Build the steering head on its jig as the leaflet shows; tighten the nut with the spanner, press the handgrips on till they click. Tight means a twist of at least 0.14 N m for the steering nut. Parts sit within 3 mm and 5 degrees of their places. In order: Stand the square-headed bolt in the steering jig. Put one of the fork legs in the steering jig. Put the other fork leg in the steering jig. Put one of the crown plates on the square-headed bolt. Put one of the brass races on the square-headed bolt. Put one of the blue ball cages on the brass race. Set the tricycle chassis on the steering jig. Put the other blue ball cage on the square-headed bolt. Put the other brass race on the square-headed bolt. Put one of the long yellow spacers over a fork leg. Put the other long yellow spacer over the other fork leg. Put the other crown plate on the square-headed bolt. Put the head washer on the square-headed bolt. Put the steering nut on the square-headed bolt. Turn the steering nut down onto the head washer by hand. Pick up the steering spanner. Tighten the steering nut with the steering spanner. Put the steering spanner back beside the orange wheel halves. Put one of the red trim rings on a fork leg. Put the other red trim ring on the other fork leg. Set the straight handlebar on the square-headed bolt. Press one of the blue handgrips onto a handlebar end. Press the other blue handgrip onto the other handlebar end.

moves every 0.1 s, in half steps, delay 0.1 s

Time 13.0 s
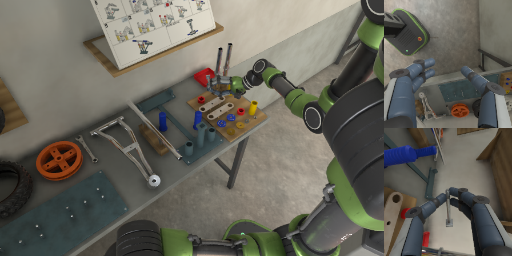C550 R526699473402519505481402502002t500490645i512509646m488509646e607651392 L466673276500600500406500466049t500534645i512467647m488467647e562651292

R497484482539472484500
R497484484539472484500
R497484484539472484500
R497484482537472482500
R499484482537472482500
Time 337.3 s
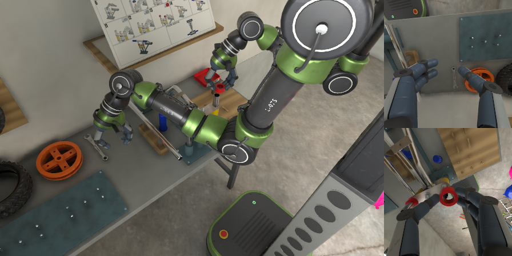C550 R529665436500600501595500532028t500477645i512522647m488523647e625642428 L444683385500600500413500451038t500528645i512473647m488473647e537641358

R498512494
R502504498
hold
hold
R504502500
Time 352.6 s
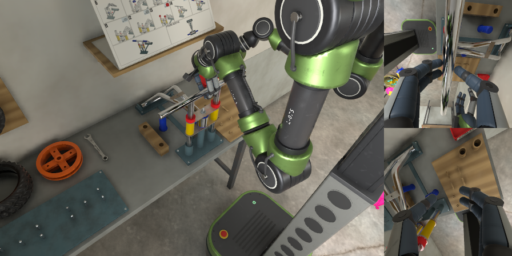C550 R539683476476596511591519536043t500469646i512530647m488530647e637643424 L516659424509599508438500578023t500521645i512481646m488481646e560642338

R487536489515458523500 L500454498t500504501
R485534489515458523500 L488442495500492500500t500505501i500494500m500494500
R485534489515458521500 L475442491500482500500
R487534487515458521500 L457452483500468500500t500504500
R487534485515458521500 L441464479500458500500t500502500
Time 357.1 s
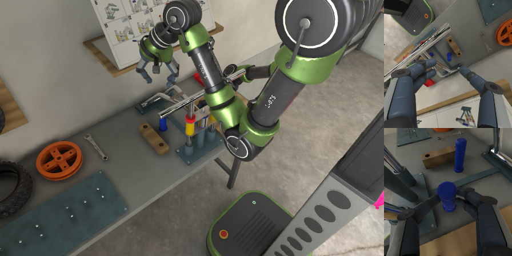C550 R516723452424558471464500593022t500480644i512520646m488519646e607637445 L479638412500599511400500502044t500531646i512470646m488470647e542642361

R502486500
R502492500
hold
hold
hold
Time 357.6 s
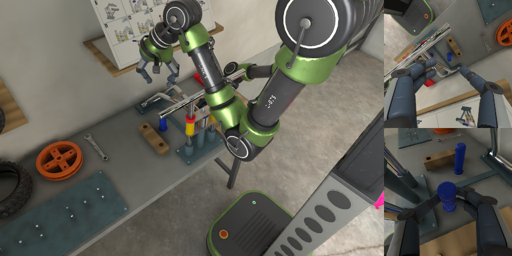C550 R516721452424557471464500593022t500480644i512520646m488519646e609638444 L479638412500599511400500502044t500531646i512470646m488470647e542642361

R512488503507488510500
R524476507515476519500
R533466514524466527500
R539462516528462530500
R541460518530460532500
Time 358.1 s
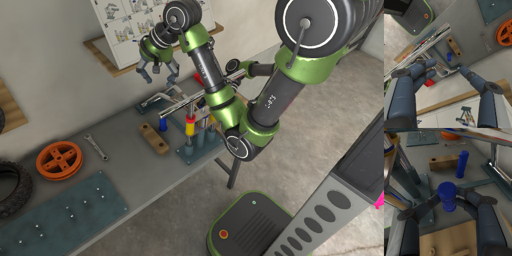C550 R519717454422552466453487587022t500480644i512520646m488519646e611639444 L479638412500599511400500502044t500531646i512470646m488470647e542642361

R543460518530458532500
R545458519530458534500
R545460519530456534500
R545460521530458534500
R545458521530458532500
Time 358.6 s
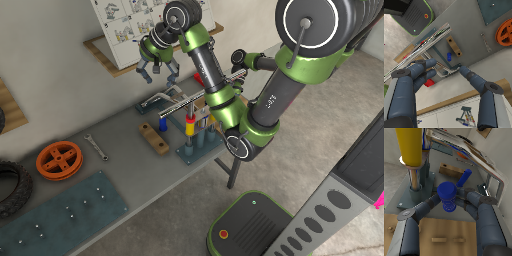C550 R528709458423543453437457565022t500480644i512520646m488519646e616640442 L480638412500599511400500502044t500531646i512470646m488470647e542642361

R547460521530458532500
R547460519532458532500
R547460519532458534500
R547458519532458534500
R547458519530458532500
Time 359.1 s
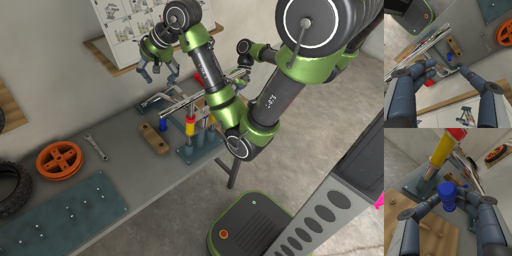C550 R537701462430538440435431533022t500480644i512520646m488519646e620641440 L480638412500599511400500502044t500531646i512470646m488470647e542642361

R547458519530456532500
R545458519530456532500
R545458519532458532500
R545456517532458532500
R545456515530458532500
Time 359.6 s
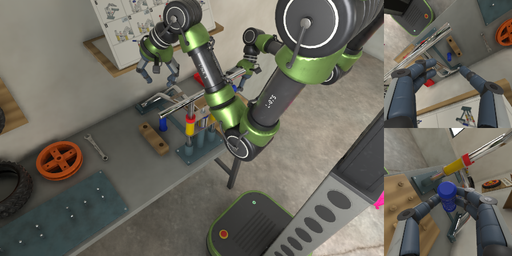C550 R546692466441538428448415498022t500480644i512520646m488519646e623642439 L480638412500599511400500502044t500531646i512470646m488470647e542642361

R545454515530456532500
R543454515530456534500
R543454515530458534500
R541454512530458534500
R541454510532458532500
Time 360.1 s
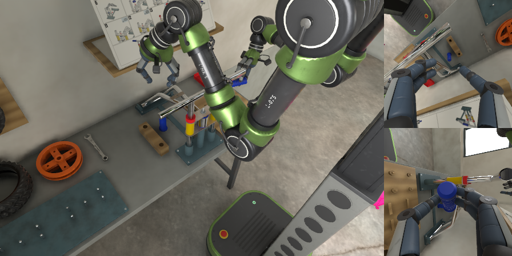C550 R556683469455542421474409466022t500480644i512520646m488519646e626642436 L480638412500599511400500502044t500531646i512470646m488470647e542642361

R540452508532458532500t500527488m500477490
R538450506532458532500
R538450506530458532500
R536448506530456532500
R534448504530456532500
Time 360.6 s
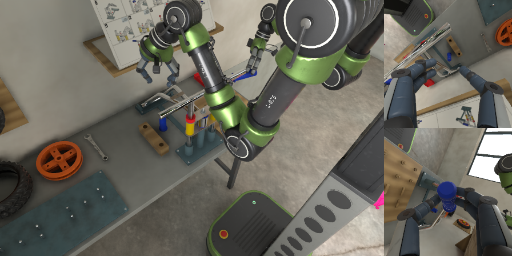C550 R564674471468551420508418444022t500479644i512519646m488519646e629643433 L480638412500599511400500502044t500531646i512470646m488470647e542642361

R532446502530456532500
R530446498530458532500
R524446493530458532500
R519450489528462530500
R501464482519472521500
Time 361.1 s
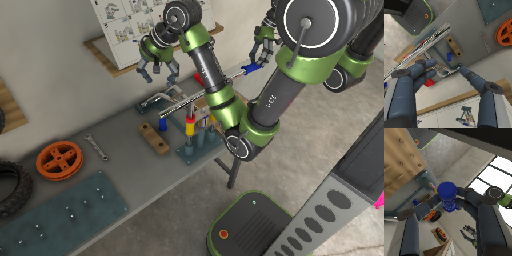C550 R570663471479563425543437435022t500479644i512519646m488519646e631643430 L480638412500599511400500502044t500531646i512470646m488470647e542642361

R487478477
R485490481
hold
hold
hold
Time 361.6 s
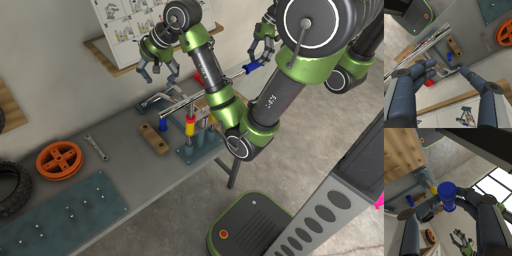C550 R568660468482566427553444436022t500479644i512519646m488519646e631643429 L479638412500599511400500502044t500531646i512470646m488470647e542642361

hold
R496500494
R491502487498502502500
R485502485
R483500483
R483498483500500500500
R485498483
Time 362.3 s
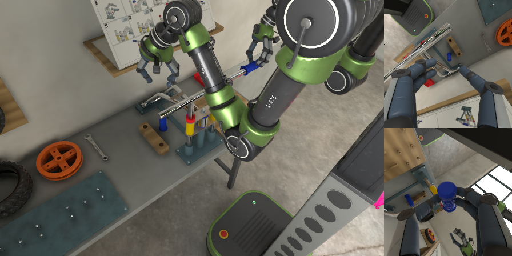C550 R566660466481565427553444436022t500479644i512519646m488519646e632643428 L480638412500599511400500502044t500531646i512470646m488470647e542642361

hold
R494500492
hold
hold
hold
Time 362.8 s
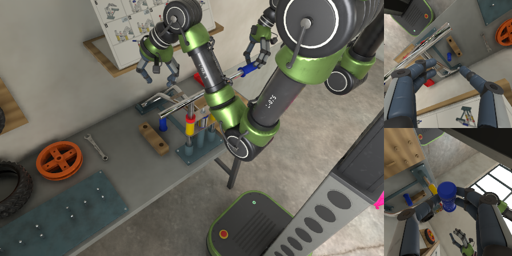C550 R564660464481565427553444436022t500479644i512519646m488519646e632643428 L480638412500599511400500502044t500531646i512470646m488470647e542642361

R489498489
R477498479
R464498468
R456498461
R452498457
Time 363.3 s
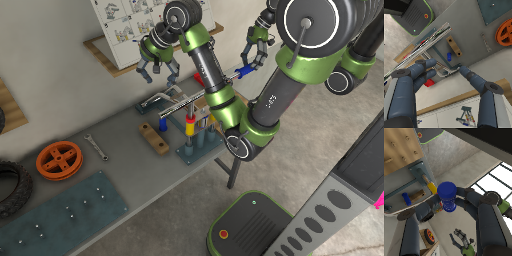C550 R560660461481565427553444436022t500479644i512519646m488519646e632643428 L480638412500599511400500502044t500531646i512470646m488470647e542642361

R454500459
R460500464
R468500470
R473500476
R479500481
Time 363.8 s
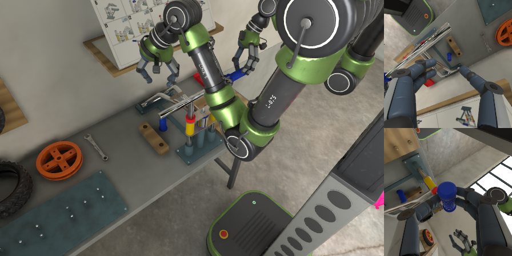C550 R551660454481565427553444436022t500479644i512520646m488519646e631643428 L480638412500599511400500502044t500531646i512470646m488470647e542642361

R481500483
R483500483
R483500483
R481500481
hold
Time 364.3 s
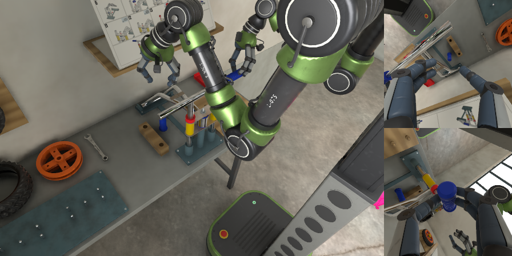C550 R548660452481565427553444436022t500480644i512519646m488519646e630643429 L480638412500599511400500502044t500531646i512470646m488470647e542642361

hold
Rt500528487m500478491
R487502483
hold
hold
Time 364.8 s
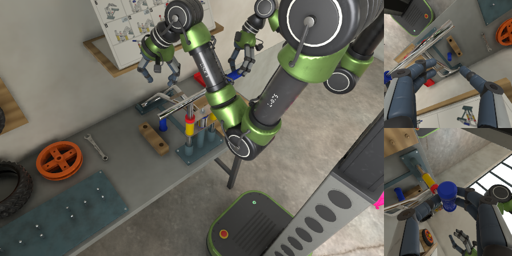C550 R547659451481565427553444436022t500480644i512520646m488519646e630643429 L480638412500599511400500502044t500531646i512470646m488470647e542642361

hold
R497504490
R504506496
R512506503
R516506507
hold
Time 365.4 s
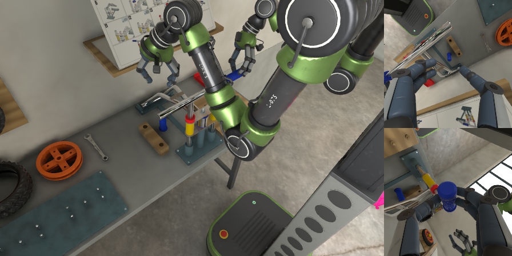C550 R548660452481565427553444436022t500480644i512520646m488519646e630643429 L480638412500599511400500502044t500531646i512470646m488470647e542642361

hold
hold
hold
hold
R504500500
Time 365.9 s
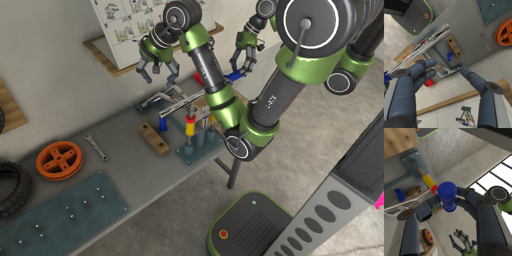C550 R549660452481565427553444436022t500480644i512520646m488519646e631643428 L479638412500599511400500502044t500531646i512470646m488470647e542642361

hold
hold
R510500505
R514500509
R514500509
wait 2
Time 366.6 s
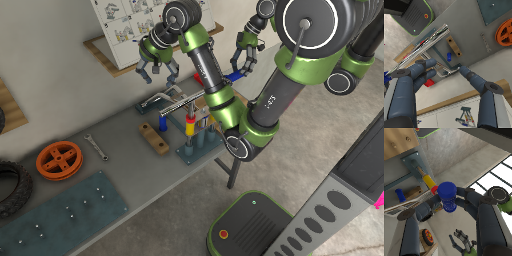C550 R550660453481565427553444436022t500480644i512520646m488519646e631643428 L479638411500599512400500502044t500531646i512470646m488470647e542642361

hold
R506496502
R502496500
R496496496
R494496494
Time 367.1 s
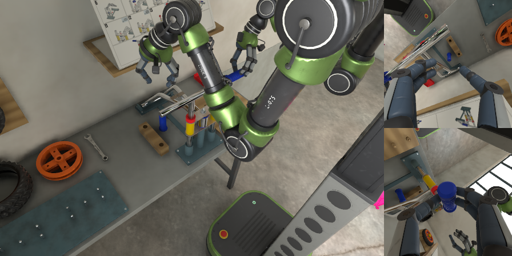C550 R549660452481565427553444436022t500480644i512520646m488519646e631643428 L479638411500599512400500502044t500531646i512470646m488470647e542642361

R494498494
Rt500521491i500482493m500483494
Rt500507497i500493498m500494498
Rt500499500i500501500m500501500
Rt500498500i500502500m500502500
Rt500497500i500503500m500503500
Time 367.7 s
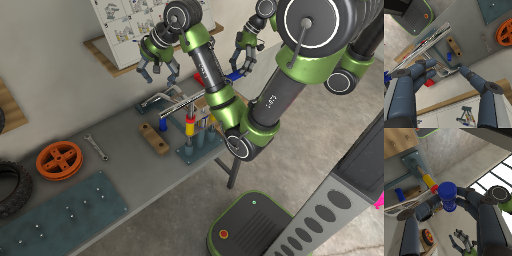C550 R549660452481565427553444436026t500478644i512522647m488521646e631643429 L480638412500599511400500502044t500531646i512470646m488470647e542642361

Rt500496500i500503500m500503500
Rt500492501i500507500m500507500
Rt500495501i500505500
Rt500496501
hold
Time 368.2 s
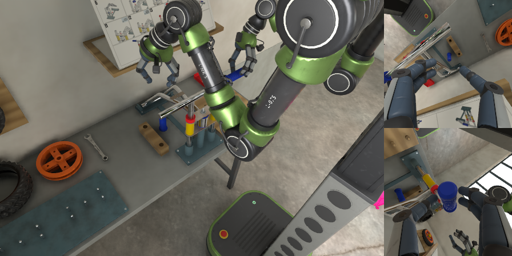C550 R548660452481565427553444436040t500471645i512528647m488528646e631643429 L479638412500599511400500502044t500531646i512470646m488470647e542642361

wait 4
R505488512 L496522496506494492500
R509476525 L488548495511486481500
R512462539 L480578493518474467500
R513454545500502500500t500499500i500501500m500501500 L474596493524464459500
R512452539500510500500 L472602492527456453500
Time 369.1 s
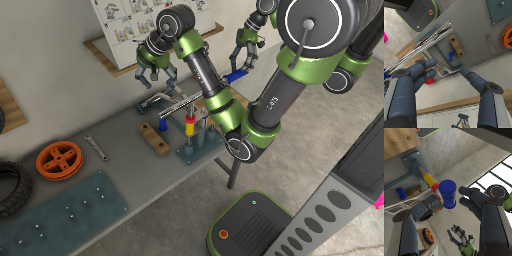C550 R549657455481565427553444436041t500470645i512529647m488529646e629643430 L478644411508598516400509496044t500531646i512470646m488470647e543642359

R511454525500520500500 L476600493527452451500
R509456511500532500500i500501500 L478594495527450451500
R508456502500538500500 L482588497525448453500
R508456498500542500500 L484582499523446453500
R506456496500542500500 L486576503521444453500
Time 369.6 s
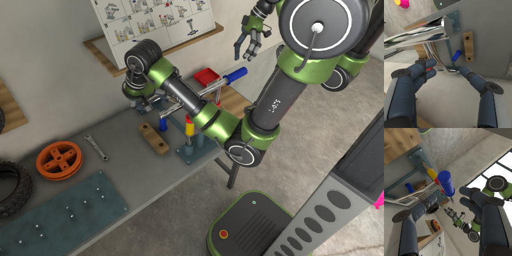C550 R551648461470565431543444429043t500469645i512530647m488530646e628643432 L473664411531586540415544470044t500531646i512470646m488470647e542642356

R504458498500540500500 L488572505519442453500
R502464498500534500500 L490566507517442453500
R502476498500524500500 L491562510515442453500
L495560510515442453500
L497558512513442455500
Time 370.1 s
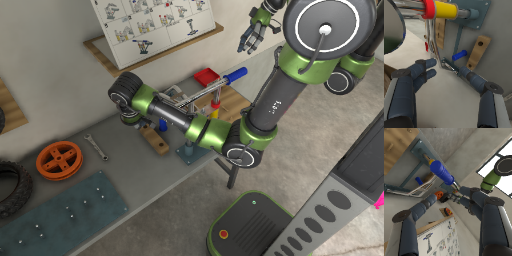C550 R551640461453566441523444420043t500469645i512530647m488530646e631643428 L471679413536567565452573451044t500531646i512470646m488470647e539642355

L501554512509442454500
L501550514507442452500
L503550516507442452500
L505548518507442452500
L507546520505442452500
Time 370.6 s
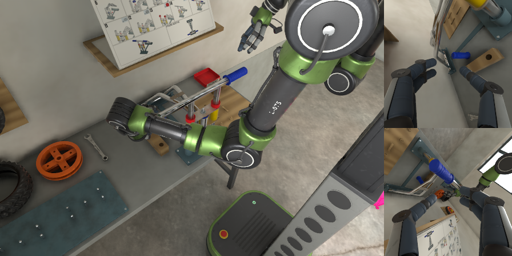C550 R551640460452565442521444420043t500469645i512530647m488530646e631643428 L470690417525552582501585447044t500531646i512470646m488470647e538641355

L509542521503442450500
L511540523501442450500
L513540523501444448500
L515540525501444448500
L516538527499446448500
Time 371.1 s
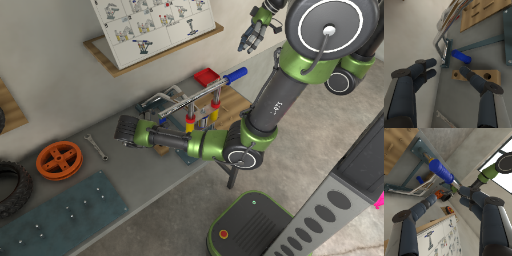C550 R551640460452565442521444420043t500469645i512530647m488530646e631643428 L471699422506544590549577459044t500531646i512470646m488470647e539642354

L516536529499446446500
L518536529499448446500
L520536529499448444500
L522534531497448444500
L522534531497450444500
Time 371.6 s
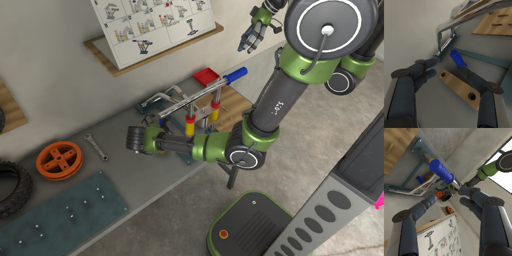C550 R551640460452565442521444420043t500469645i512530647m488530646e631643428 L473707428489546588585550485044t500531646i512470646m488470647e541642354

L524534533497450442500
L524534533497452442500
L524528531499458448500
L521524525499466456500
L515516517500478470500
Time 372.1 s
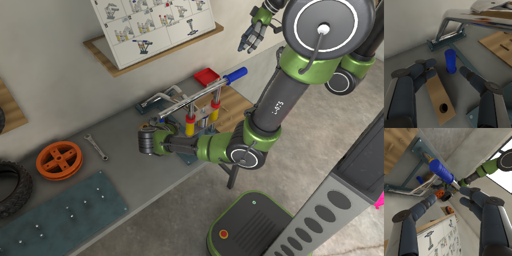C550 R551640461452565442521444420043t500469645i512530647m488530646e631643428 L478714435480554581598512516044t500531646i512470646m488470647e542642355

hold
hold
hold
hold
L497510516t500499500
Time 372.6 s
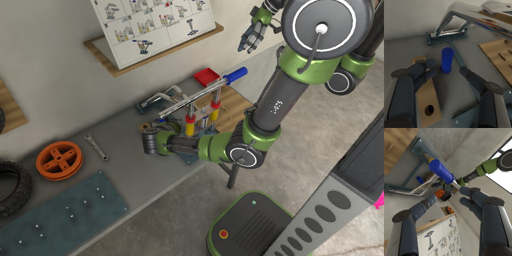C550 R551640461452565442521444420043t500469645i512530647m488530646e631643428 L479716437479557579597499526044t500531646i512470646m488470647e542642355

L492522534500498502500i500501500m500501500
L487532545
L487532547t500496500i500504500m500504500
L490530541t500495500i500505500m500505500
L492524534t500495500m500505500
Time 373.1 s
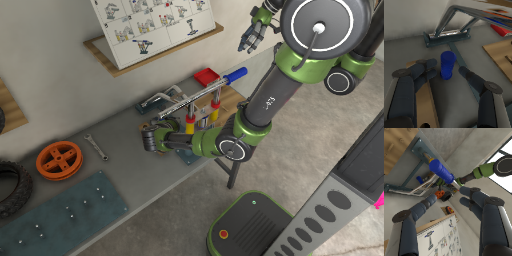C550 R551640461452565442521444420043t500469645i512530647m488530646e631643428 L477721444478557579596500527039t500528646i512472646m488472646e536641360

L497516522t500495500i500505500m500505500
Lt500495500i500505500m500505500
Lt500495500m500505500
Lt500495500i500505500m500505500
Lt500495498i500504499m500504499
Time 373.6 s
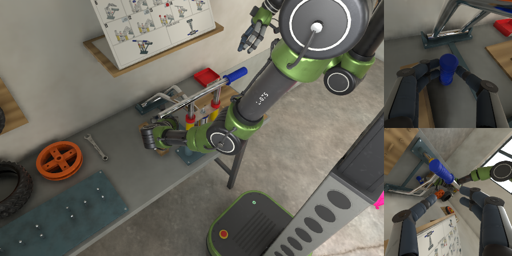C550 R551640460452565442521444420043t500469645i512530647m488530646e631643428 L476724448478557579596500527027t500522646i512478647m488478647e530639364

Lt500483493i500513496m500512496
Lt500473487i500521492m500520492
L500498500t500471485i500524490m500523490
L500490500i500525490m500524490
L502482500t500473487
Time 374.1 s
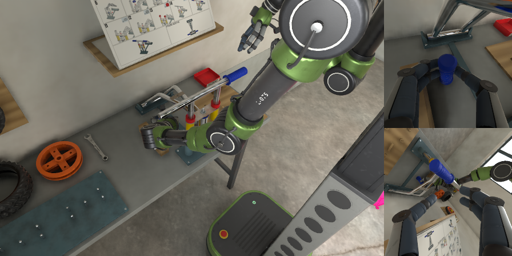C550 R551640461452565442521444420043t500469645i512530647m488530646e631643428 L476724448478557579596500527023t500519644i512478647m488479646e530639364

L502478498
L502480498
L502486498
L502492498
hold
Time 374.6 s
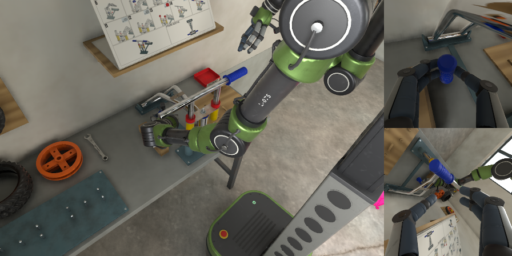C550 R551640460452565442521444420043t500469645i512530647m488530646e631643428 L476721448478557579596500527022t500518644i512478647m488479646e533640362

hold
hold
L503490488499494488500
L505482476497486476500
L506476466498480464500
L504474460496476460500
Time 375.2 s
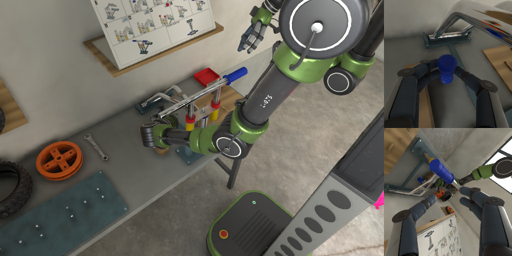C550 R551640461452565442521444420043t500469645i512530647m488530646e631643428 L476719446479560578595493531022t500518644i512478647m488479646e534640361

L502474458496476458500t500474488i500526489
L498472458494474458500
L496472458495474456500
L491470455494474458500
L489470455492476457500
